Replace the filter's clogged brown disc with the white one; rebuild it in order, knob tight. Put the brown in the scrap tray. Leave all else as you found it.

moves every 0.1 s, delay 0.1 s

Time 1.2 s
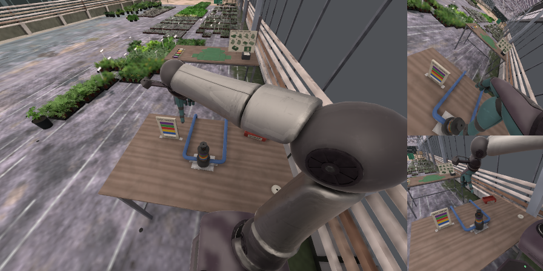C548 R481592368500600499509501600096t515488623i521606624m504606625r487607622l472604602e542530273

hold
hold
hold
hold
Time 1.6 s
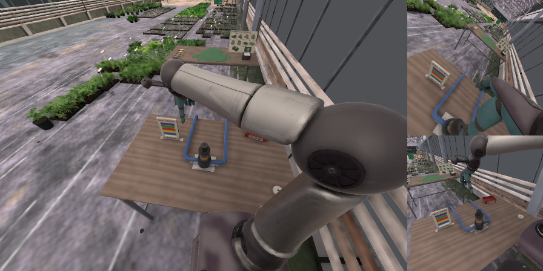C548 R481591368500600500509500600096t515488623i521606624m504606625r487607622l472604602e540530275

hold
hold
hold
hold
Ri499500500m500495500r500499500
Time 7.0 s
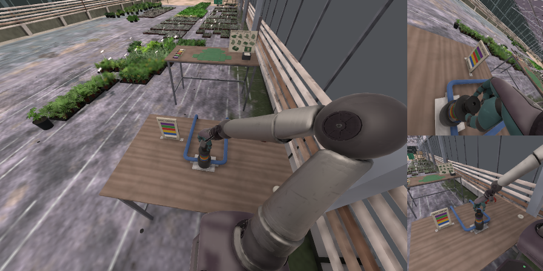C548 R502645363500600500435500576024t516520624i516575625m506543573r490540565l479539558e559535288

Rt502524494i503475493l501500497
Ri503475493m500500497r500500497l501500498
Rt502522494i502475493m500500497r500500497l501501498
Rt501513497i501483496m500500497l500500498
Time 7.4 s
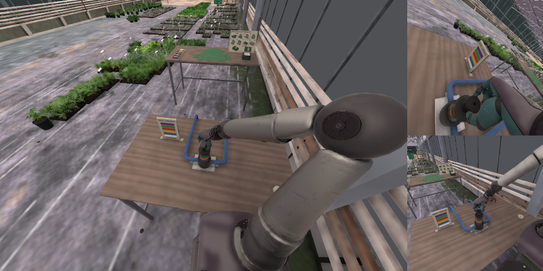C548 R502645363500600500435500576020t516523624i517573625m506543569r490540562l479539556e559535288

Rt501509498i500487497m500500497r500500497l500500498
Rt501511498i501485497m500500497r500501497l500500498
Rt501515497i501483496m500500497l500501498
Rt502518496i502480495m500501498
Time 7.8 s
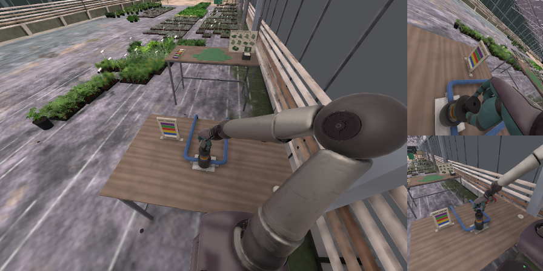C548 R502645363500600500435500576021t515522624i516573625m506544565r490540558l479540553e559535288

Rt502521495i502477494m500501498r499501499l500501499
R501500499500490500500t502524493i503473492m500501499l500501499
R501500498500473500500t502526492i503472491r500501499e549525523
R501499499500456500500t502522494i503475493r500501499
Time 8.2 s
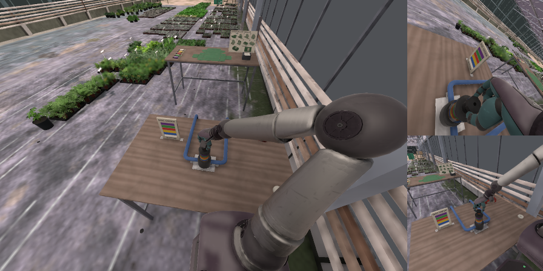C548 R502645363500600500431500573021t515523624i515572625m506545563r490541557l478541551e560536289

R502499499500442500500t502524493i505474492
R502499499500437501500t502519495i504479495
R503499499500451501500t500507499i501493499
R504499498500471501500t500499500i499501500
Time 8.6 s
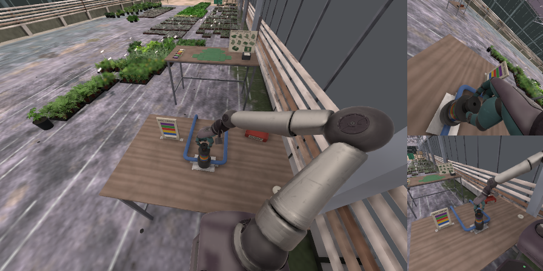C548 R502645363501600500402501521021t516523624i515572625m506545563r490542556l478542551e581551301

R504499498t500497500i499503500
R505499498t500495500i500504500
R505499499t499482500i500516500m500499505r500499504l500499504
R505500499t499482500i501519499m500498507l500499503
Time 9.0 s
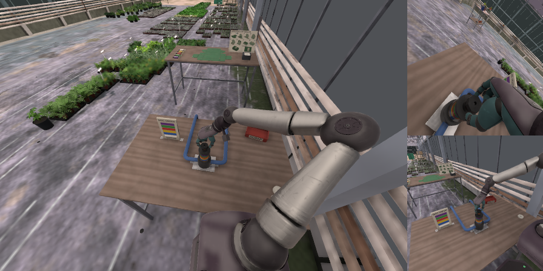C548 R503645362500600500400500505027t516519624i514578625m506545563r490542556l478542551e587558306

R505500499i501514499m500499509r500499507l501498506
R505500499i501503500m500500506r500499505
R504499499i500498501m500501504r500499505l500500503
R504499499i500497501r500500502l500500502
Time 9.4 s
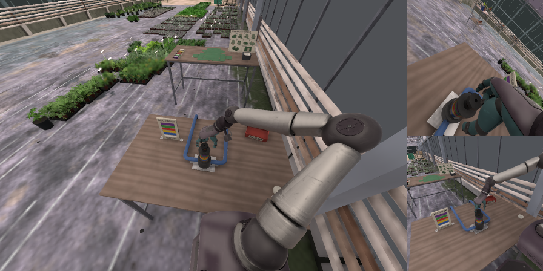C548 R505645362500600500400500505051t515502624i515594625m506543572r490540564l479539557e588559305

R504499499r500500502
R504499499m500500501
R505499499l500500501
R505499497
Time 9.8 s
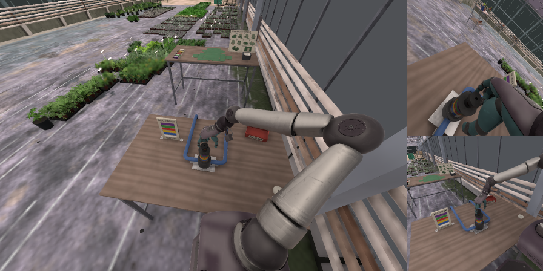C548 R506645362500600500400500505050t515502624i515591626m506544574r490540566l478539559e588559305

R509500488
R514500479
R523499479
R531499487i501496500
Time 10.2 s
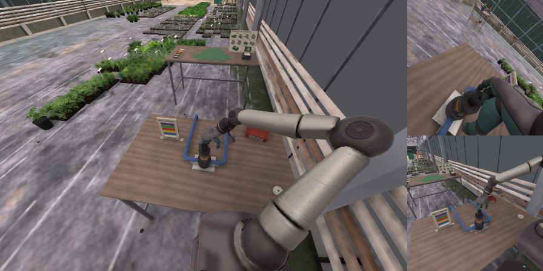C548 R509645359500600500400500505052t515502624i514595625m506544574r490540566l478539559e590558302

R532499503i501494500
R528499518i500493500
R514499529
R498499533i497497500
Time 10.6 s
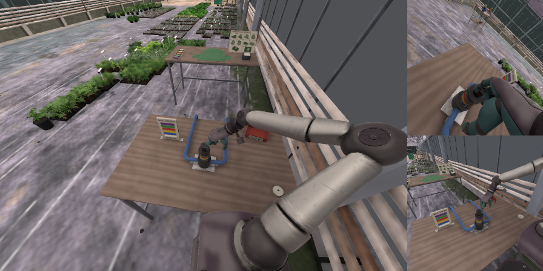C548 R518645360500600500400500504049t515502624i518589625m506544574r490540566l478539559e595559298

R481499526i497501500
R470500514i497505500
R467500495i498509500
R471500479i499513500
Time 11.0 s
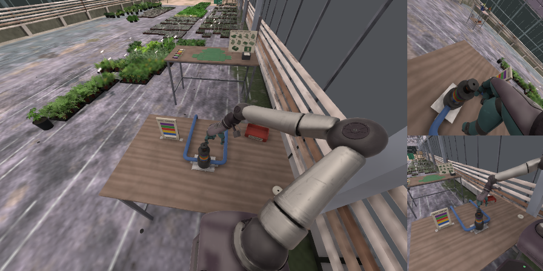C548 R513645367500600500400500505045t515502624i514580625m506544574r490540566l478539559e591561304

R484500467i501513499
R499499460i503506499
R519498472i504500500
R530499486i503497501
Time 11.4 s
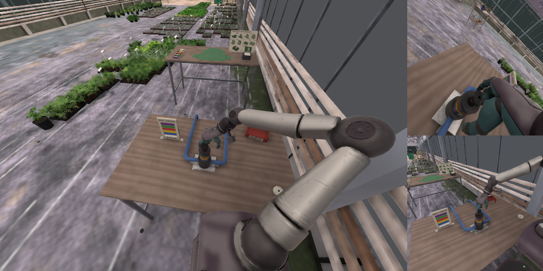C548 R508645360500600500400500505053t515502624i513597624m506544574r490540566l478539559e590558302

R531500504i501496501
R526500518i500493501
R513500529i498491501
R499500534i495492501
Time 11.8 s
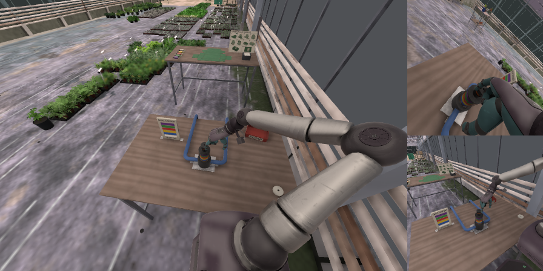C548 R517645359500600499400500503052t515502624i520594625m506544574r490540566l478539559e594559298

R481500529i494498500
R469500514i496504500
R467499495i498507499
R471499479i500511499
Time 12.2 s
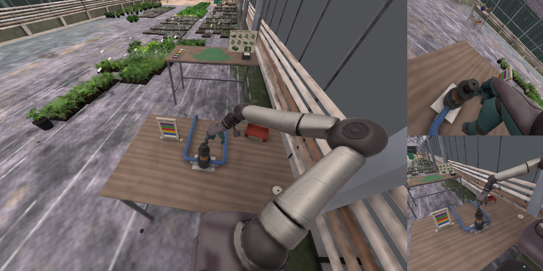C548 R513645367500600500400500505045t515502624i513582626m506544574r490540566l478539559e591561304

R484499467i501512499
R499499460i503506500
R519498471i504499501
R530500486i503496501
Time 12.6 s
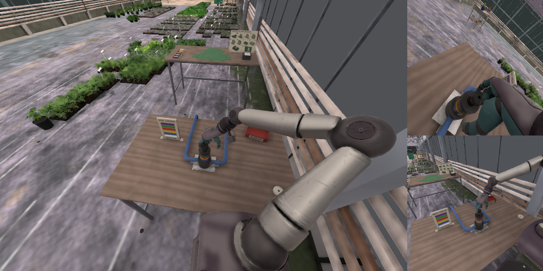C548 R509644359500600500400500505054t515502624i513598624m506544574r490540566l478539559e590557302

R531500504i502495501
R526500518i500493501
R512499529i499492500
R498500533i497493500
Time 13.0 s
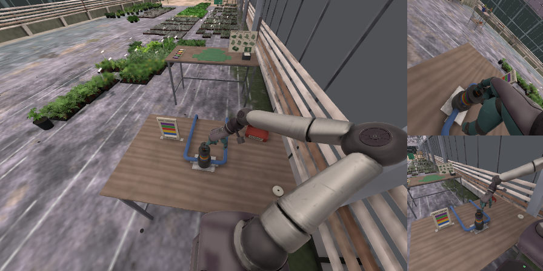C548 R518644360500600500400500504051t515502624i520592626m506544574r490540566l478539559e594558298

R480499527
R470500514i497505500
R466499495i497509499
R470500479i498514499
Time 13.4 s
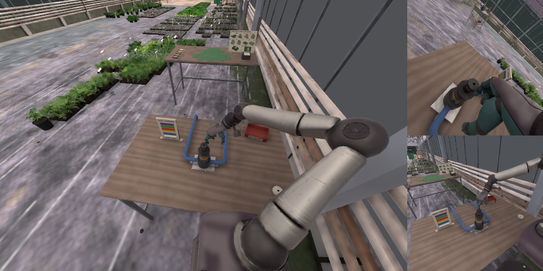C548 R513644368500600500400500505044t515502624i515579626m506544574r490540566l478539559e591561303

R483499467i500515499
R497499458i502510499
R518498470i503501500
R529500486i503497501
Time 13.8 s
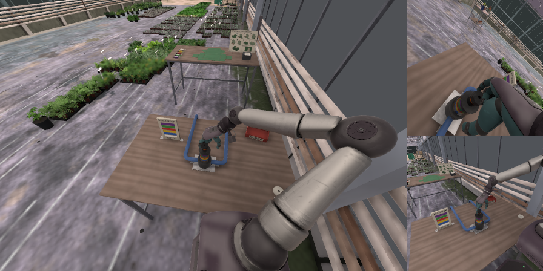C548 R509644359500600500400500505054t515502624i513598624m506544574r490540566l478539559e590557301

R531500504i502495501
R526500519i501492502
R513499529i499491502
R498500534i495491501
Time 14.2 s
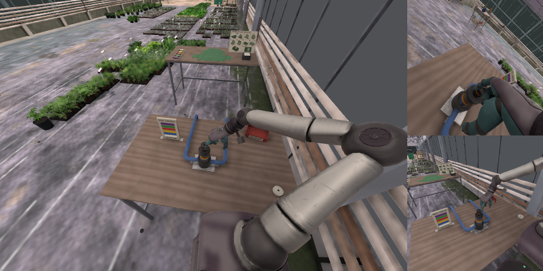C548 R518644359500600499400500503052t515502624i520594625m506544574r490540566l478539559e594558297

R480500528
R469500514e484504522
R467499495i498507499
R471499478i499511499
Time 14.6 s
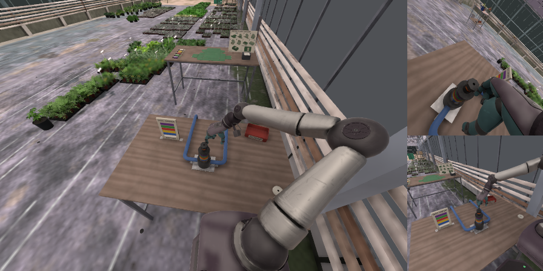C548 R513644368500600500400500505045t515502624i514581626m506544574r490540566l478539559e591561303

R484499467i501513499
R497499459i502509499
R518498470i504499500
R529499485i503496501
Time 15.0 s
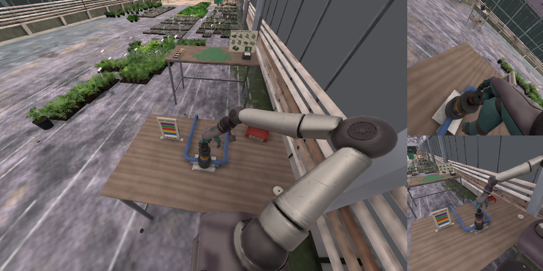C548 R509644359500600500400500505054t515502624i513598624m506544574r490540566l478539559e591558301

R531500504i502495501
R526500518i500494501
R512500529i499492501
R498500534i496492501
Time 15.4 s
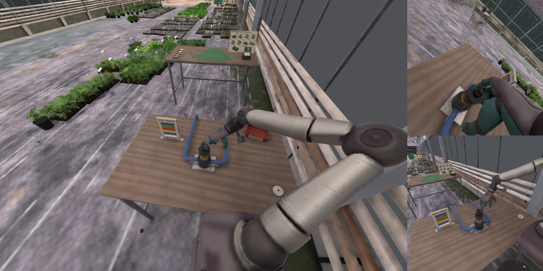C548 R518644359500600499400500504051t515502624i520594625m506544574r490540566l478539559e595559297

R480500527
R469499513i497503500
R465499494i498506500
R467499480i500509499
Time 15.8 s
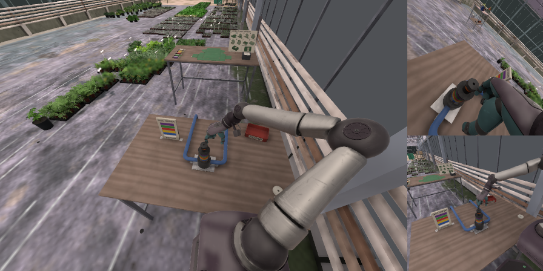C548 R513644367500600500400500505047t515502624i513584626m506544574r490540566l478539559e592561303

R472500478i502508499
R479500484i504501500
Ri502500500
R494500499i501499500
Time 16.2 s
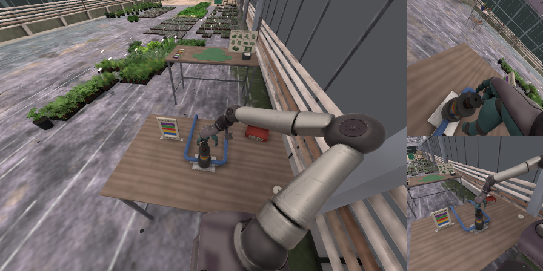C548 R506643363500600500400500505051t515502624i514593625m506544574r490540566l478539559e588558305

Ri500498500
hold
hold
R496499499t500508500i500492500
R493499499t500514500i500486500
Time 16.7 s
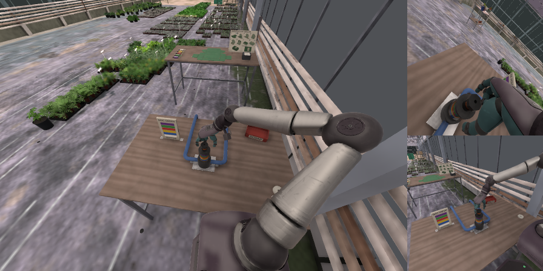C548 R504644363500600500400500505050t515502624i515591625m506544574r490540566l478539559e587558305

R493500499t500513500i500487500
R496500499500498500500t500512500i500487500
R499499499500485500500t500510500i500488500
R500498499500471500500t500509500i500489500
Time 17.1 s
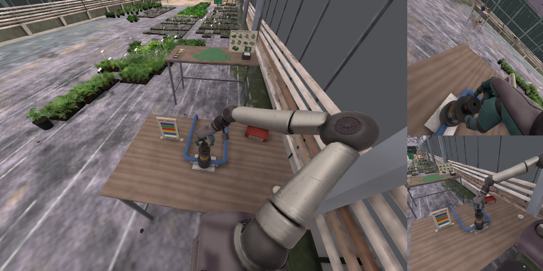C548 R502644363500600500400500504029t515516624i515576625m506544574r490540566l478539559e586558306

R500497500500460500500t500508500i500502500
R501497500500456500500t501502499i501496499
R501497499500454500500t501509498i501487497m500500497r500500497l501500498
R500497498500455500500t501516496i502478494
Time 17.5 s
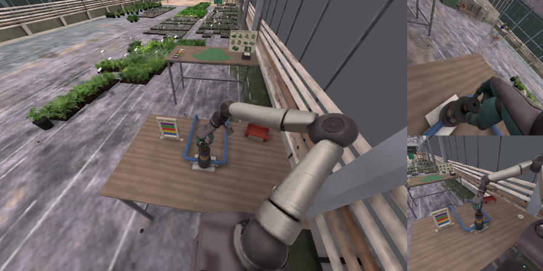C548 R502643363500600500405500469022t515522625i515574626m506544574r490540566l478539559e586567314

R500497499500467500500t501519495i502479494m500500497r500500497l501500497
Rt502521495i503479494m500500497r500500497
R501499499t502522495m500500497r500500497l501500498
Rt502521495m500500497r500500497l500500498
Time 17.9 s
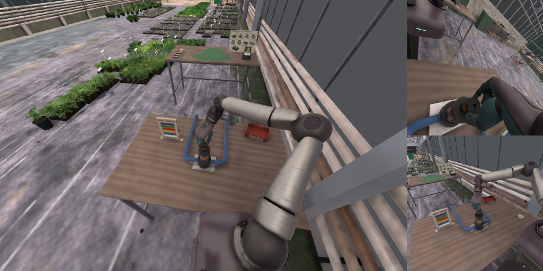C548 R502642363500600500425500434020t515521624i515570625m506544571r490540563l479539557e582573323

Rm500500497r500500497l500500498
hold
Rm500500497r500501497l500501498
hold
Rm500500497l500501498
hold
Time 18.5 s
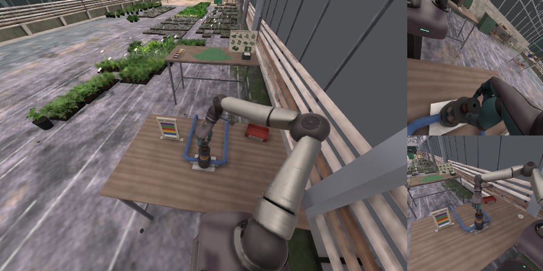C548 R502642363500600500426500433020t515521624i515570625m506544565r490541558l479541553e581573323

Rm500501498r499501499l500501499
hold
R500495499
R500488498500501500500r500502499
R494482494500504500500
R485478487500509500500
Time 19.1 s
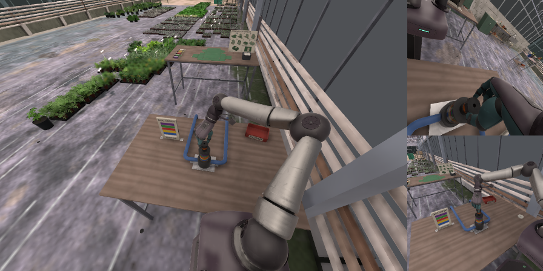C548 R502641362500600500426500433021t515521624i515570625m506545563r490542556l478542551e581573323

R473483477500515500500
R462493468500520500500
R456509464500523500500e495481489
R456525464500525501500e492485493
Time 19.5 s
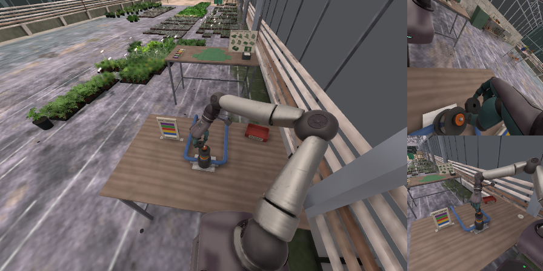C548 R496636358500600500419500441021t515521624i515570625m506545563r490543556l478542551e580567319

R460538467500525501500
R466549472500526501500
R473556476500526501500
R479561481500526501500
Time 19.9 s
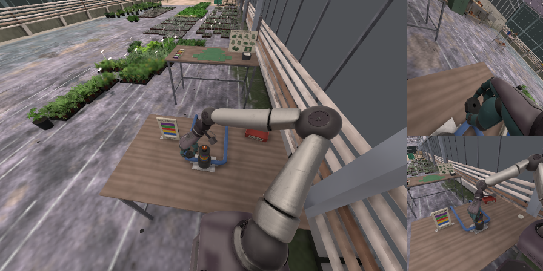C548 R481646347501600499405500468021t515521624i515570625m506545563r490543556l478542551e576562317

R485564486501525501500
R489566489501525501500
R494564492501524500500
R497558495501522500500
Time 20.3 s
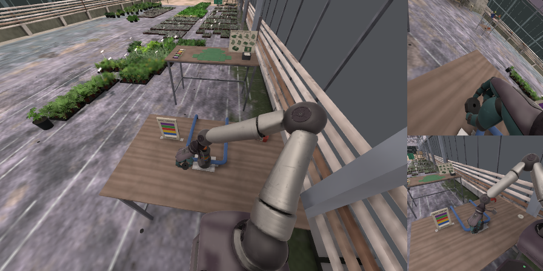C548 R475667342500600499400500496021t515521624i515570625m506545563r490543556l478542551e568562321

R499547497501517500500
R500534498501511500500
R501524498501506500500
R501517499
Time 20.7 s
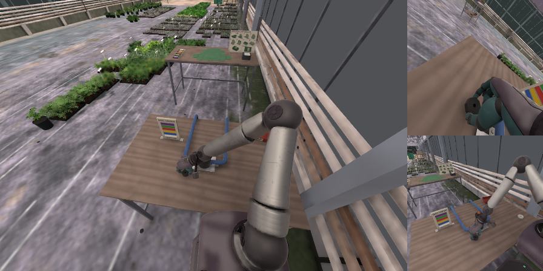C548 R474683341500600499401500517021t515521624i515570625m506545563r490543556l478542551e557564327

R501511499
hold
R501502499
hold
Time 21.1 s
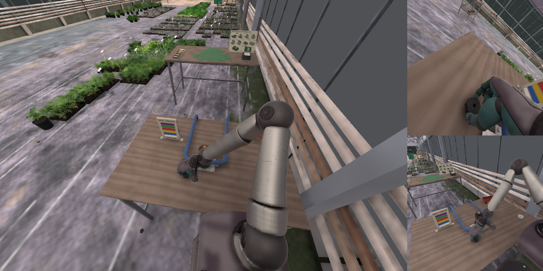C548 R474688341500600500402500519021t515521624i515570625m506545563r490543556l478542551e554566329

hold
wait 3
R501500499500499500500t501511498i501490498
Rt501500500i500499500
Rt500498500i500502500
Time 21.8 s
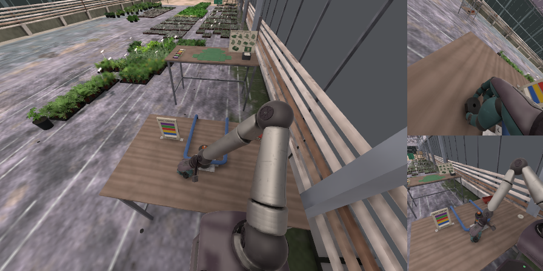C548 R474688341500600500402500519021t515521624i515570625m506545563r490543556l478542551e554566329

R501499499500501501500t500496500i500504500
Rt500492500i500508500m500499503r500499502l500499502
R501496499i500509500m500499507r500500504l500498504
R501490499t500496500i500506500m500499509r500499504l500499503
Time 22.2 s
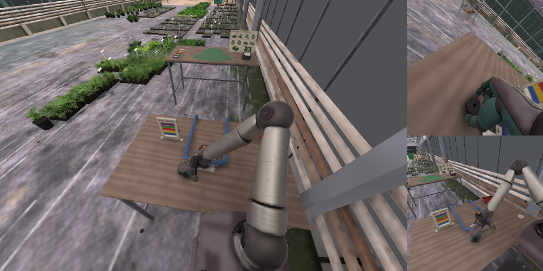C548 R474688341500600500402500519028t515517624i515575625m506544563r490543556l478541552e555566329

R501481499r500497504l501498503
R502467500500503500500m500500505r500497504l501498503
R503453501500505500500t500504500i500496500m500500503r500499506l501499505
R506442503500507500500t500507500i500494500r500500504l500500503
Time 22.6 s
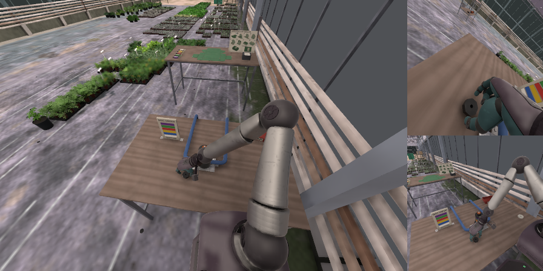C548 R474683341499600500402499520034t515513624i515581625m506543572r490540562l478539556e556563326

R510436506500509500500t500504500i500497500l500501502
R516435510500510500500t501508499i501493499m500500499l500501500
R522436515500510500500t500499500i500501500m500500501
R528440520500510500500
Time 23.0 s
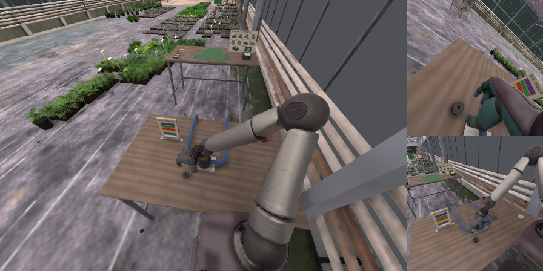C548 R477664343500600500404499529026t515519624i515575625m506543574r490540566l478539559e561550312

R534445525500510500500m500500501
R540453529499510500500
R545462533500510500500
R545475533500509500500
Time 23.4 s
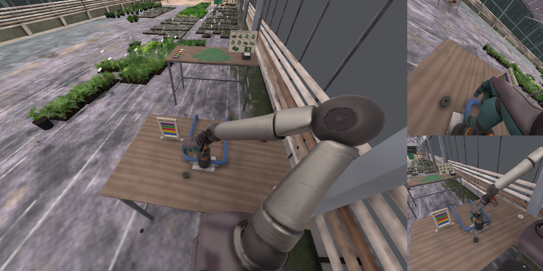C548 R486646351500600500408499539028t515517624i515577625m506543575r490540566l478539559e569543298

R542488531500508500500
R531502522500506500500
R520514514
R510522506
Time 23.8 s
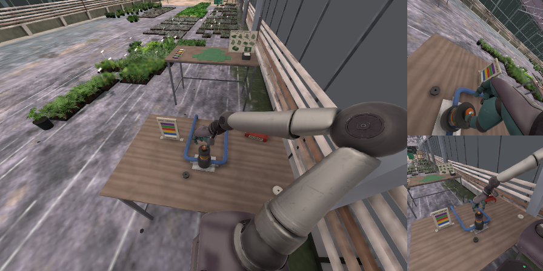C548 R499640361499600500412499548028t515517624i515577625m506543575r490540566l478539559e575543293

R505526502
R502524499
R501520499500501500500
hold
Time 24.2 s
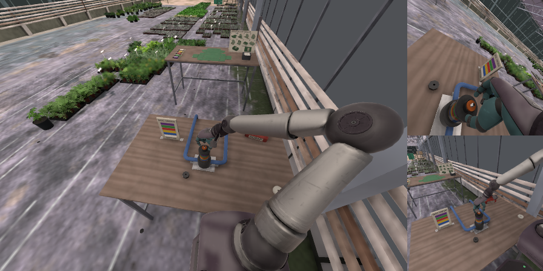C548 R502648363499600500413500549028t515517624i515577625m506543575r490540566l478539559e576546298

R500506498
hold
Rt500507500i500495500
Rt500513500i500489500
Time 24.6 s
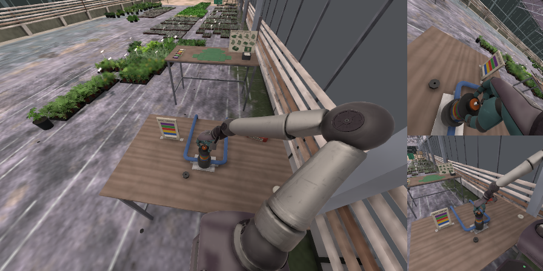C548 R502651363499600500413500550028t515517624i515577625m506543575r490540566l478539559e576547300

Ri500489500
Rt500511500i500489500
Rt500501499i500498499
Rt501509497i502490497m500500498r500501498l501500499
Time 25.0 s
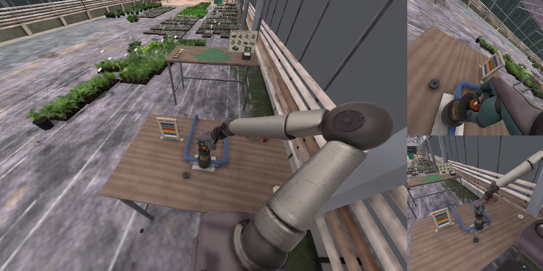C548 R502651363500600500413500550013t515527625i515568626m506543575r490540566l478539559e576547300

Rt502517494i503483494m500500497r500500497l501500497
Rt502520494i503481494m500500497
R500499499t502520494i503480494m500500497r500500497
Rm500500497r500500497l501500498
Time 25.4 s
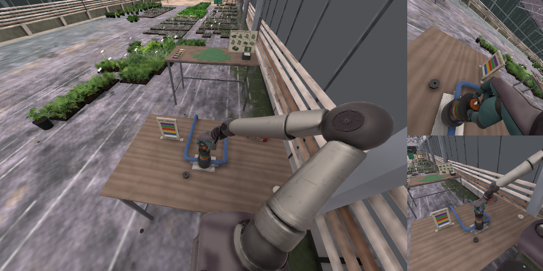C548 R502651363500600500413500550012t515528624i516567625m506543572r490540563l479539557e576547300

Rm500500497l501501498
Rm500500497r500500497l500500498
Rm500500497l500500498
hold
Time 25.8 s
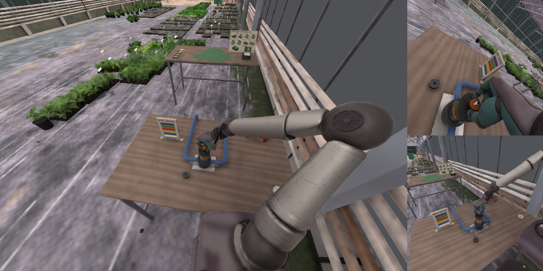C548 R502651363500600500413500550012t515528624i517567625m506543568r490540560l479540555e576547300

Rt503520494m500500497r500501498l500501498
R501496499
R501490499
R501479499m500501498r499501499l500501499
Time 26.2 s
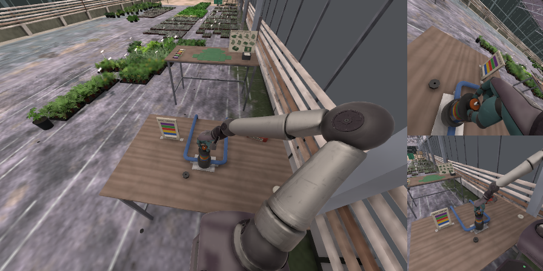C548 R502651363500600500413500550012t515528624i517567625m506543565r490541558l479541552e576547300

R501467499
R500457499
R500450499m500501499r500501499
R500445499
